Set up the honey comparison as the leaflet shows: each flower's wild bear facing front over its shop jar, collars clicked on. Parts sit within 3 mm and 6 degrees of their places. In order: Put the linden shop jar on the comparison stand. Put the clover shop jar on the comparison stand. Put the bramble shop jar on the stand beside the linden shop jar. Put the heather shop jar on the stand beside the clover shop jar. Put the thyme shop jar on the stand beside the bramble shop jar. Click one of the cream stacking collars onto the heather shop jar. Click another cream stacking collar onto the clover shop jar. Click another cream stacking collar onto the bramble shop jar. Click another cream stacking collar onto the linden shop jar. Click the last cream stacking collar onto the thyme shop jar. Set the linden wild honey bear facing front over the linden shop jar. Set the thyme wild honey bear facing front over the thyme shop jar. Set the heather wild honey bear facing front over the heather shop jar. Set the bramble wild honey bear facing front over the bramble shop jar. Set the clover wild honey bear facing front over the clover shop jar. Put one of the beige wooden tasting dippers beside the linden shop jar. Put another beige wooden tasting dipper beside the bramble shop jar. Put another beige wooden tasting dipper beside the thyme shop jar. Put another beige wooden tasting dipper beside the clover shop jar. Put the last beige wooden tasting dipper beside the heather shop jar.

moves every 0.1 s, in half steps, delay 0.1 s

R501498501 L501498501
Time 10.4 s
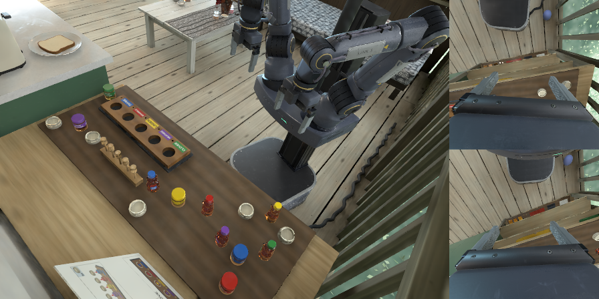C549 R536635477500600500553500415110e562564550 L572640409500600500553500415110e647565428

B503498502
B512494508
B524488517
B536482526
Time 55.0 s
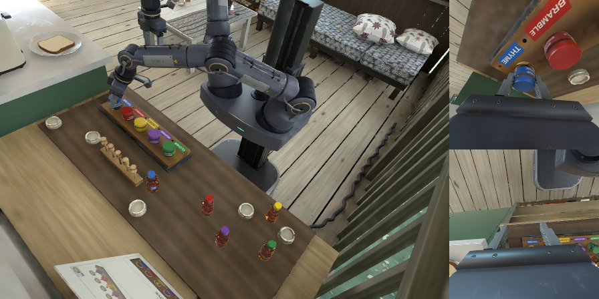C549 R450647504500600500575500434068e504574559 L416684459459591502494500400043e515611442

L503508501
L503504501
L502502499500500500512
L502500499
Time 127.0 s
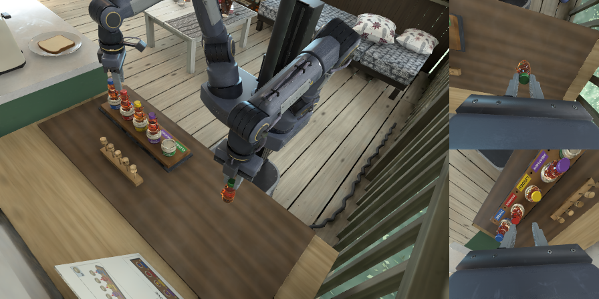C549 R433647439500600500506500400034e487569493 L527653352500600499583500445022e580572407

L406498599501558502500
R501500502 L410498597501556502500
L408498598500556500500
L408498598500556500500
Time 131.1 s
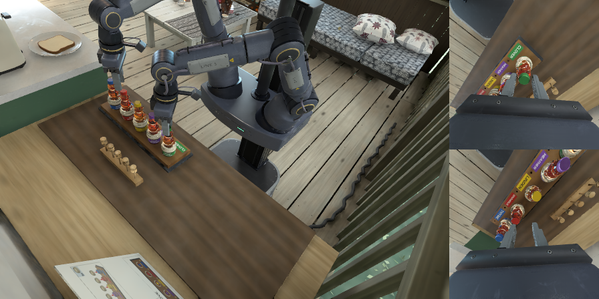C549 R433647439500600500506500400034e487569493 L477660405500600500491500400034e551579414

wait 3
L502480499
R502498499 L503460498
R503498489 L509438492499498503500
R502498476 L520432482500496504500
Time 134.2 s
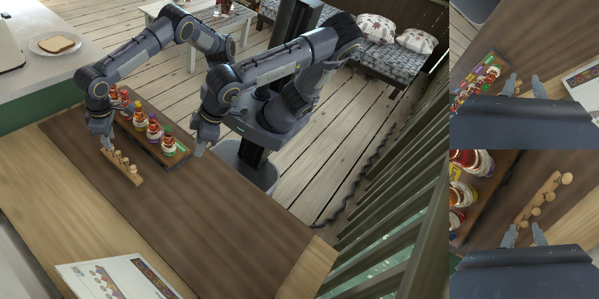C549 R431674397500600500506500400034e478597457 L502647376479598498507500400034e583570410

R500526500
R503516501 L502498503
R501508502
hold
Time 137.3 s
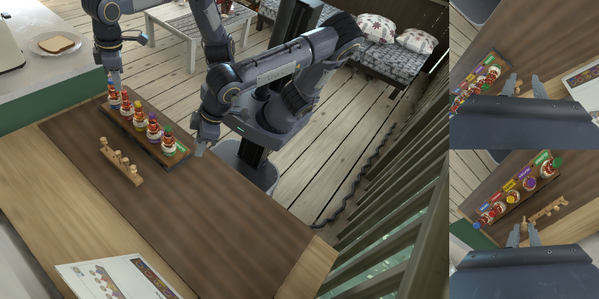C549 R439633419500600499530499405018e488572483 L502647376479598498507500400034e583570410

R528524574500478500500
R529560571500478500500
R528580569500480500500
R525594561502482499500
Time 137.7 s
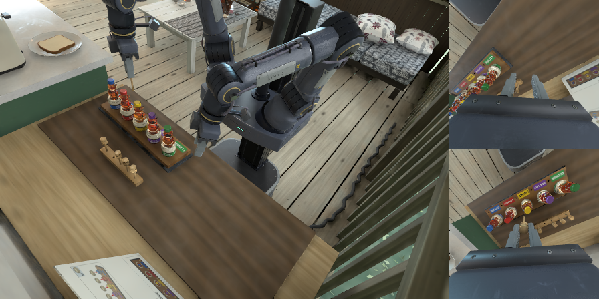C549 R444631434500600499545500411018e491566499 L502647376479598498507500400034e583570410

R519596549500486500500
R511594528500492500500
R506594515
R504588503
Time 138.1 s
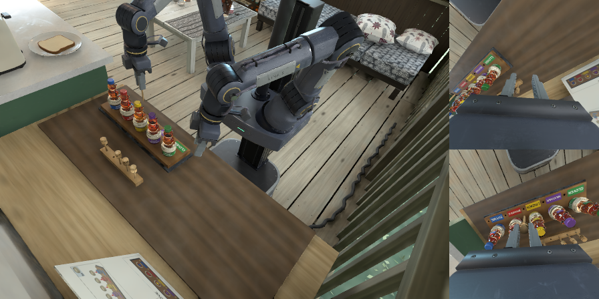C549 R449651445500600500555500417018e491565505 L502647376479598498507500400034e582570410

R501578502
R501556502
R501532502
R503512501
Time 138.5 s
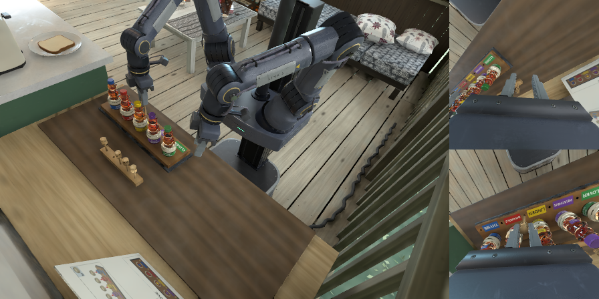C549 R449669446500600500555500417018e488567498 L502647376479598498507500400034e583570410

hold
R501498502
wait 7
R500500500
R499502498
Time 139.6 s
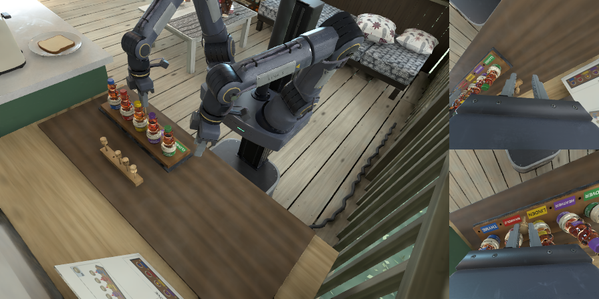C549 R449671446500600500555500417018e488568497 L502647376479598498507500400034e583570410

R499502498
R500502500
R501506502
R501510502
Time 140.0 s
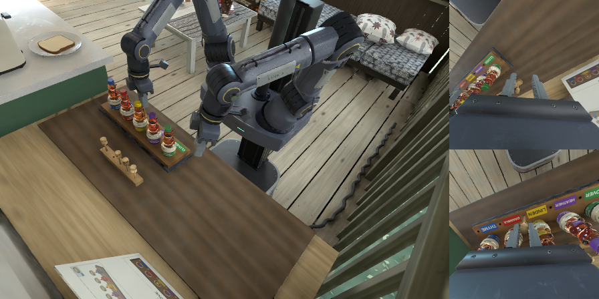C549 R449672445500600500555500417018e487568497 L502647376479598498507500400034e583570410

R501510502
R503510501
R503510501501498502500
R503512501
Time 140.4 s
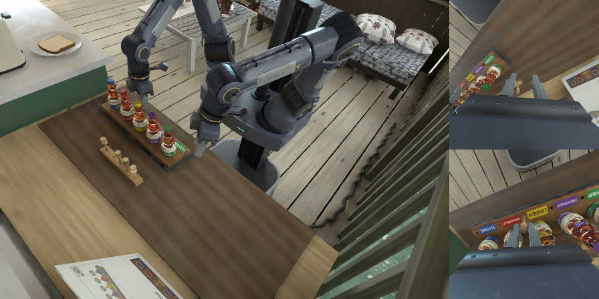C549 R449674445500600500555500417018e487568496 L502647376479598498507500400034e583570410

R500512500502500499500
R501510502
R501506502
R501504502500500500513
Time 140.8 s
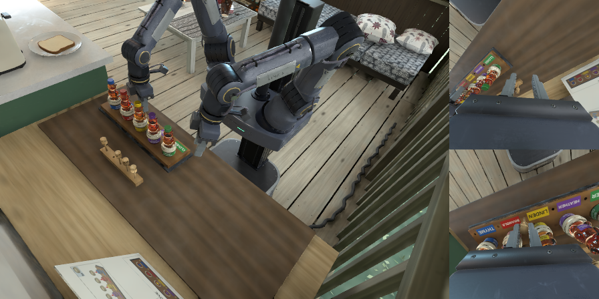C549 R449677445501600501556501417018e486569493 L502647376479598498507500400034e583570410

hold
hold
hold
hold
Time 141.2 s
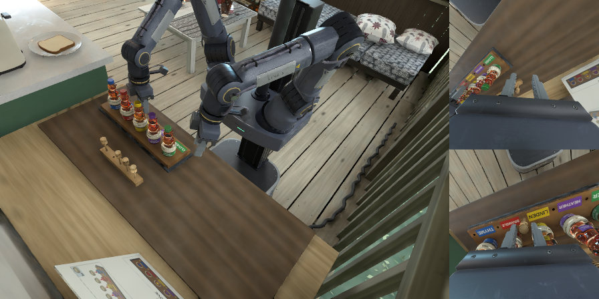C549 R449677445501600501556501417031e486569493 L502647376479598498507500400034e583570410

hold
hold
hold
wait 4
R503482501
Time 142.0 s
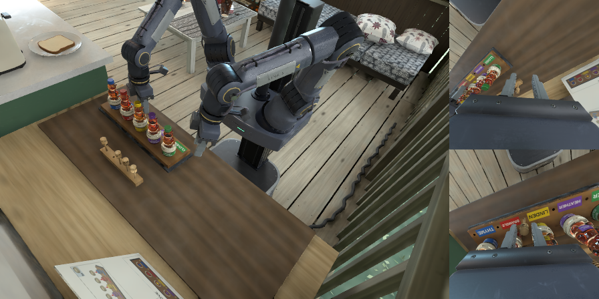C549 R449677445501600501556501417031e486569493 L502647376479598498507500400034e583570410

R503460501
R501430502
R500408500
R499404494500502500500
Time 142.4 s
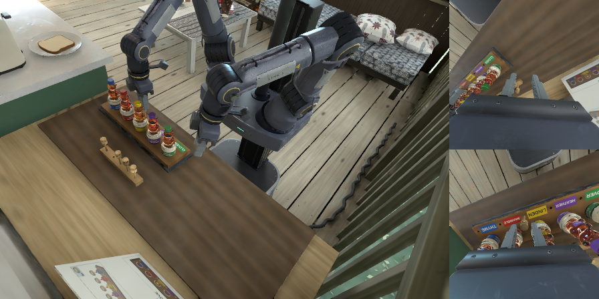C549 R449670445500600501556501417031e488568497 L502647376479598498507500400034e583570410

R496414481500504500500
R491448452500514500500
R486476418500522500503
R482496395501528502500
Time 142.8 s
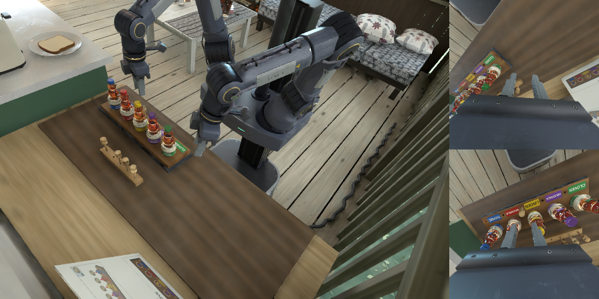C549 R448653441500600501552500415031e490566500 L502647376479598498507500400034e582570410

R478502388499530503500e495542393
R478506384498532501500
R479514386498532501500
R477538387498532501500
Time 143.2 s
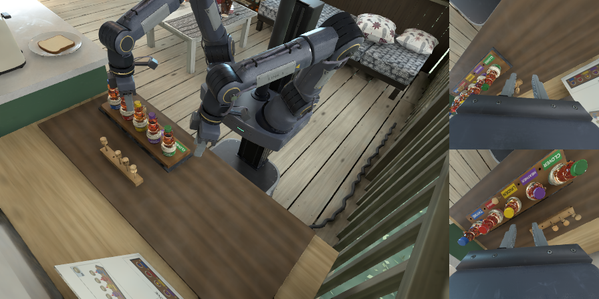C549 R443653418500600501533501406034e488574479 L502647376479598498507500400034e583570410

R478564388498532501500
R481580405498528501500
R486580430498520501500
R492558461
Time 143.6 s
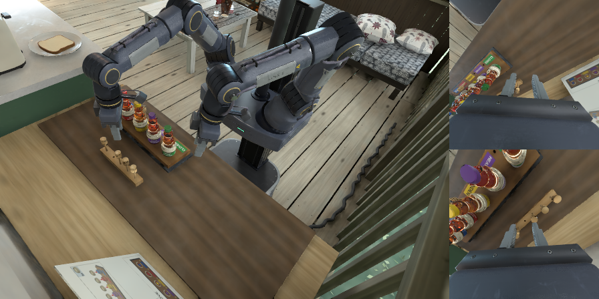C549 R439664396500600501512501401034e484592458 L502647376479598498507500400034e583570410

R497534486498504501500
R498510501
hold
hold
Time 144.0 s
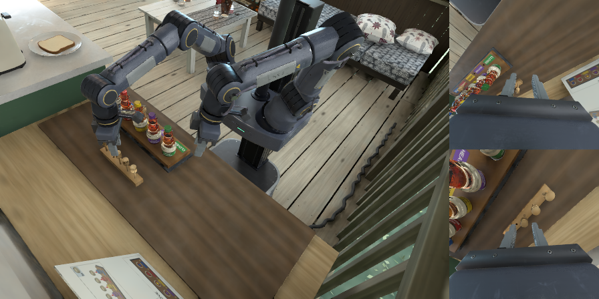C549 R438673390500600501507501400034e482600453 L502647376479598498507500400034e583570410

hold
R504514503
R505526502
R505532502
R501526502
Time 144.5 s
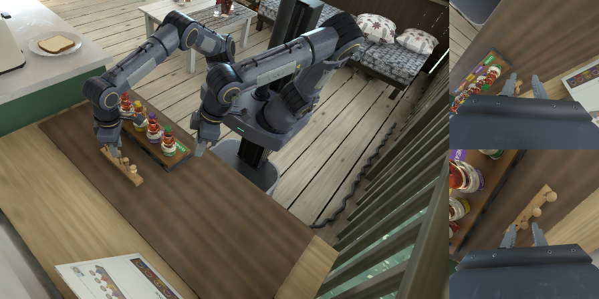C549 R438676390500600501507501400034e482600453 L502647376479598498507500400034e583570410

R500518504
R499508503
R501500502
R501498502498500501479
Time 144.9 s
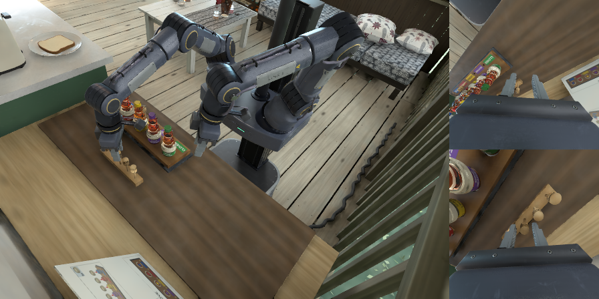C549 R438680390500600501507501400034e482601452 L502647376479598498507500400034e583570410

R501498502
hold
R501500502
hold
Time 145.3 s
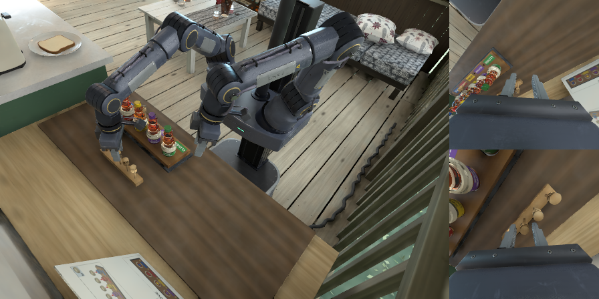C549 R438680390499600500507500400034e482601453 L502647376479598498507500400034e583570410

hold
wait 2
R501500502499500498493
R501500502499500498504
hold
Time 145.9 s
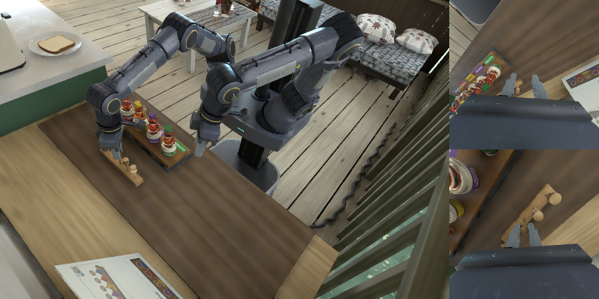C549 R438680390500600500507500400018e482601453 L502647376479598498507500400034e583570410

hold
hold
R502500503500500500500
hold
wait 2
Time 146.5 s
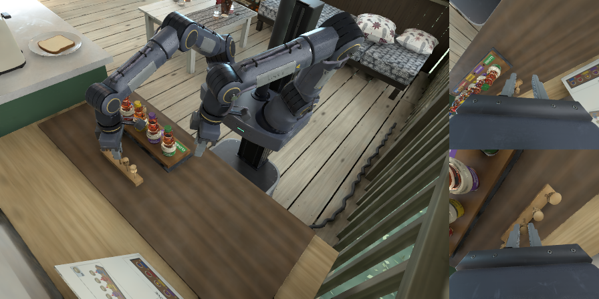C549 R438680390500600500507500400018e482600453 L502647376479598498507500400034e583570410

R501482502
R502460503
R500426509
R499406519500496500500
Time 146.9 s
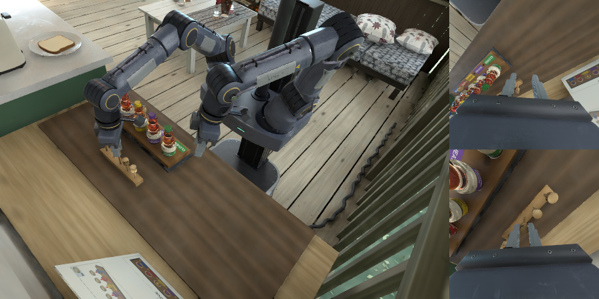C549 R438675391500600500507500400018e482600453 L502647376479598498507500400034e583570410

R498392545500490500500
R497396573500484500500
R495392593500480500500
R496394599502478499500
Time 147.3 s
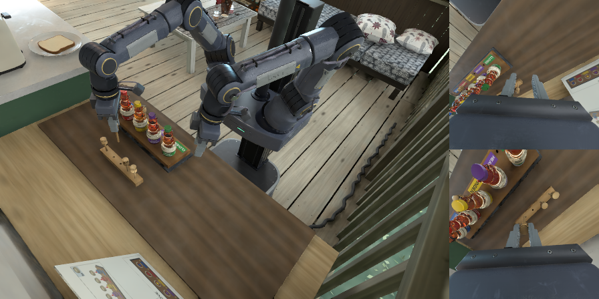C549 R438654401500600499515499401018e484588463 L502647376479598498507500400034e583570410

R495396601502480499500
R495398601502478499500
R495410601502478499500
R494430604503478501500
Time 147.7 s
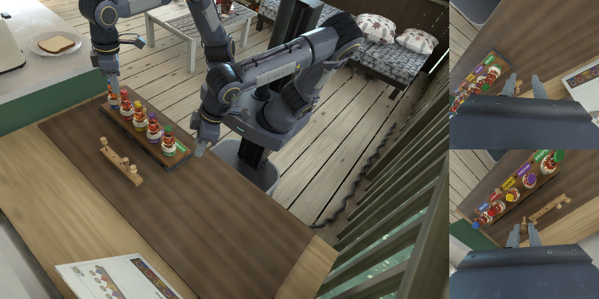C549 R437635419500600499528500404018e486575480 L502647376479598498507500400034e583570410

R494476604501478502500
R495522601500478500500
R496562599502478499500e508480571
R494584600502478499500e506486563
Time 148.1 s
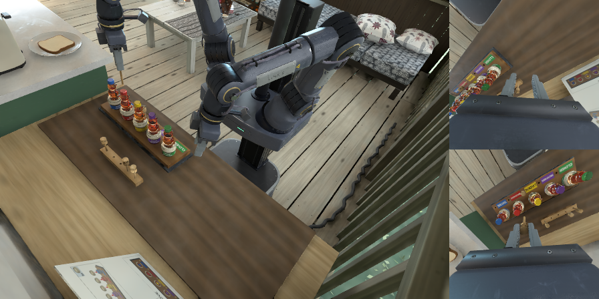C549 R435631442500600500545500411018e488567498 L502647376479598498507500400034e583570410

R495592585500482500500
R497594568500486500500
R501592538
R502592515500496500500
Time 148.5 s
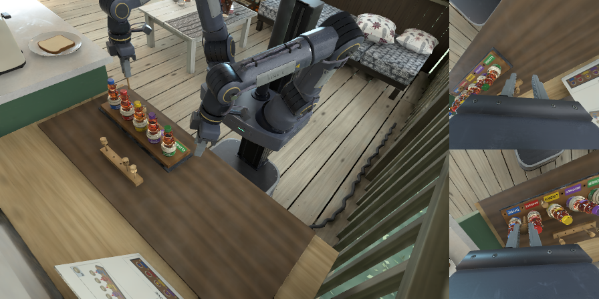C549 R434651458500600500555500417018e488566509 L502647376479598498507500400034e583570410

R502590503
R501580502
R502556503
R501530502
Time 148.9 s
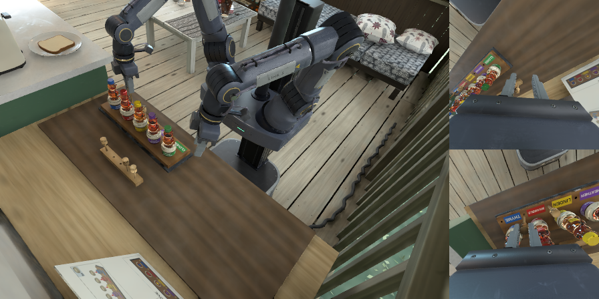C549 R434669459500600500556500417018e484568504 L502647376479598498507500400034e583570410

R503510501
hold
hold
hold
hold
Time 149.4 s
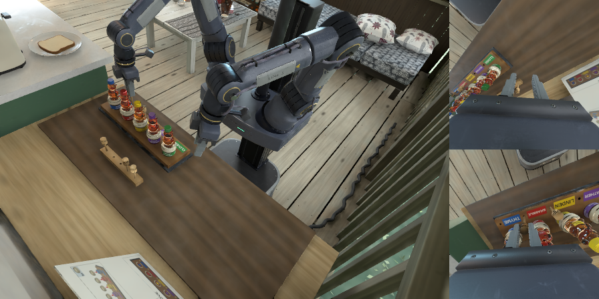C549 R434671459500600500556500417018e483568502 L502647376479598498507500400034e583570410

hold
R501500502
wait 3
R501500502
R501504502
R503508501
R503510501
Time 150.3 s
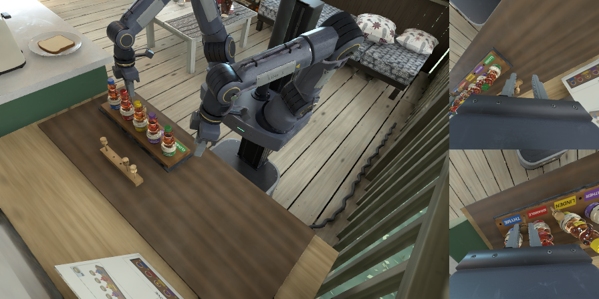C549 R434672459500600500556500417018e483569502 L502647376479598498507500400034e583570410

R501510502
R500510500
R502510499501500502500
R503512501
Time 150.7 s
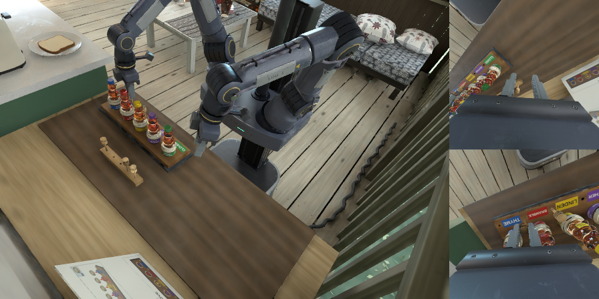C549 R434674459500600500556500417018e482569501 L502647376479598498507500400034e583570410

R503512501
R501510502
R503506501
R503504501501500502513
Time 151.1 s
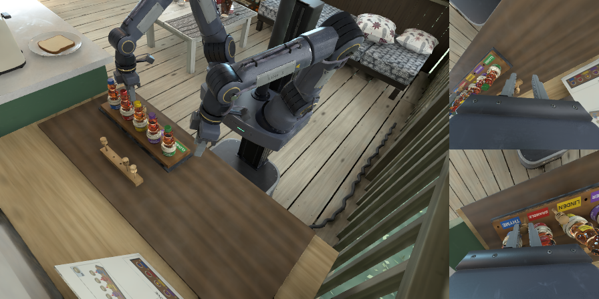C549 R434677459499600501556501417018e481570499 L502647376479598498507500400034e583570410

hold
R501500502500500500500
hold
hold
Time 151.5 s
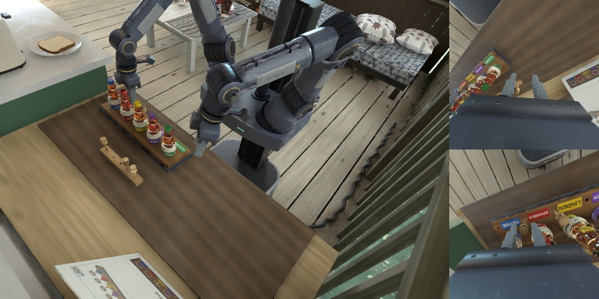C549 R434677459499600501556501417030e481570499 L502647376479598498507500400034e583570410

hold
hold
hold
hold
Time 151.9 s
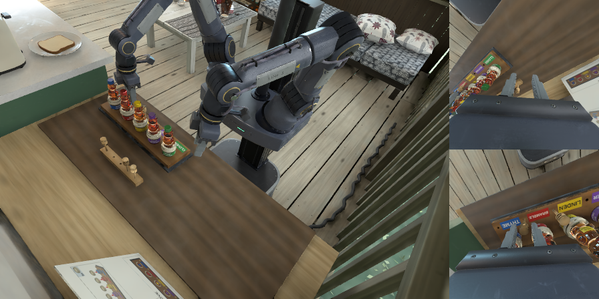C549 R434677459499600501556501417031e481570499 L502647376479598498507500400034e583570410

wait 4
R500480500
R500458500500500500503
R503430501
R503410501
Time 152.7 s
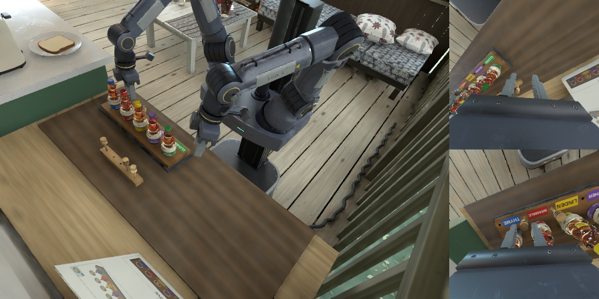C549 R434673459499600501556501417031e483569501 L502647376479598498507500400034e583570410

R499402494
R496414481
R492448449
R486478418
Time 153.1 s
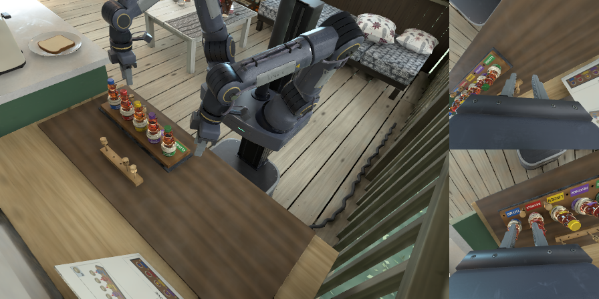C549 R434655457499600501556501417034e487566507 L502647376479598498507500400034e583570410

R480496396
R480500387
R478506384e479548397
R480516383
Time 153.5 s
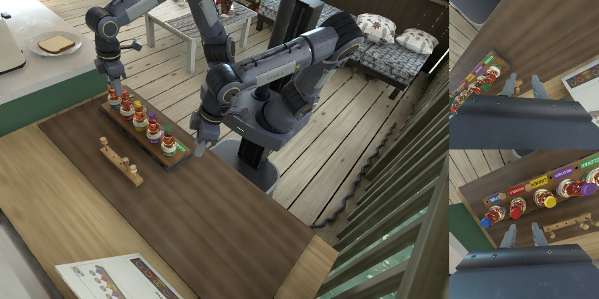C549 R429653435500600501556501417034e483571491 L502647376479598498507500400034e582570410

R479540386497500499500
R479564390
R480580408
R486580427
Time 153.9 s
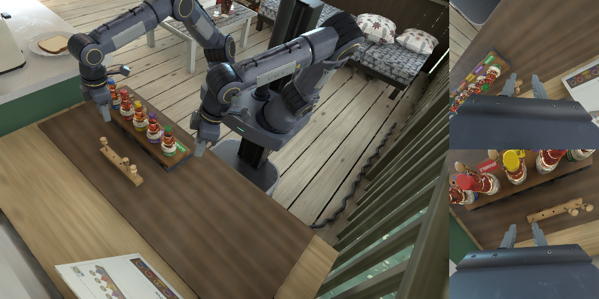C549 R425662411500600501556500417034e477586471 L502647376479598498507499400034e583570410

R492558461
R497532486
hold
R501504502
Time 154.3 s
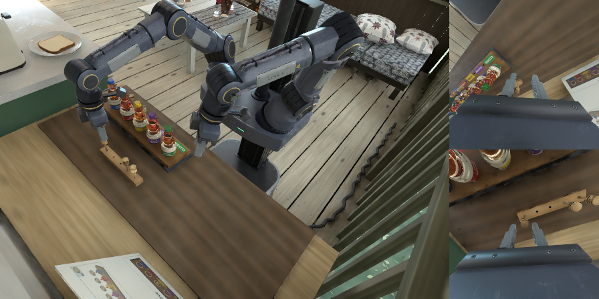C549 R423673404500600500556500417034e473597462 L502647376479598498507500400034e583570410

hold
hold
R503512501
R503524501
